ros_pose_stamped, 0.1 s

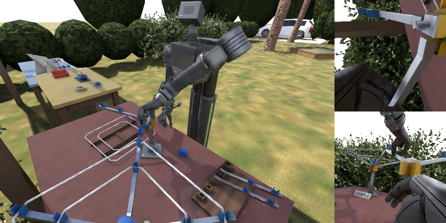R 352 230 117, 18 77 -61, 80 25 55, 40, tips 12 13 104, 20 65 105, 5 65 105, -8 34 56, -17 33 50. L 537 347 258, 43 63 -65, -86 51 -8, 8, tips 13 -27 105, 21 -46 106, 5 -48 106, -9 -35 48, -18 -35 44. Base. Camera 719 836 641, -44 -74 -52, -86 50 1
right_pose: {position: {x: 0.3520, y: 0.2301, z: 0.1168}, orientation: {x: -0.441, y: -0.780, z: -0.425, w: 0.126}}
right_gripper: {position: 0.0398}
right_thumb: {thumb_x: 0.0125, thumb_y: 0.0130, thumb_z: 0.1042}
right_index: {index_x: 0.0198, index_y: 0.0654, index_z: 0.1051}
right_middle: {middle_x: 0.0051, middle_y: 0.0654, middle_z: 0.1048}
right_ring: {ring_x: -0.0082, ring_y: 0.0338, ring_z: 0.0556}
right_little: {little_x: -0.0175, little_y: 0.0332, little_z: 0.0498}
left_pose: {position: {x: 0.5369, y: 0.3474, z: 0.2583}, orientation: {x: -0.464, y: 0.780, z: 0.175, w: 0.381}}
left_gripper: {position: 0.0078}
left_thumb: {thumb_x: 0.0128, thumb_y: -0.0268, thumb_z: 0.1046}
left_index: {index_x: 0.0212, index_y: -0.0461, index_z: 0.1060}
left_middle: {middle_x: 0.0052, middle_y: -0.0482, middle_z: 0.1056}
left_ring: {ring_x: -0.0089, ring_y: -0.0353, ring_z: 0.0478}
left_little: {little_x: -0.0181, little_y: -0.0348, little_z: 0.0435}
base: {forward: 0.0000, left: 0.0000, turn_left: 0.000}

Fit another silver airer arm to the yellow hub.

right_pose: {position: {x: 0.3520, y: 0.2303, z: 0.1167}, orientation: {x: -0.441, y: -0.781, z: -0.425, w: 0.126}}
right_gripper: {position: 0.0401}
right_thumb: {thumb_x: 0.0126, thumb_y: 0.0122, thumb_z: 0.1045}
right_index: {index_x: 0.0197, index_y: 0.0654, index_z: 0.1054}
right_middle: {middle_x: 0.0052, middle_y: 0.0658, middle_z: 0.1054}
right_ring: {ring_x: -0.0083, ring_y: 0.0338, ring_z: 0.0559}
right_little: {little_x: -0.0181, little_y: 0.0331, little_z: 0.0494}
left_pose: {position: {x: 0.5370, y: 0.3478, z: 0.2568}, orientation: {x: -0.465, y: 0.779, z: 0.173, w: 0.384}}
left_gripper: {position: 0.0000}
left_thumb: {thumb_x: 0.0151, thumb_y: -0.0373, thumb_z: 0.1015}
left_index: {index_x: 0.0192, index_y: -0.0398, index_z: 0.1038}
left_middle: {middle_x: 0.0047, middle_y: -0.0448, middle_z: 0.1033}
left_ring: {ring_x: -0.0090, ring_y: -0.0354, ring_z: 0.0476}
left_little: {little_x: -0.0177, little_y: -0.0349, little_z: 0.0436}
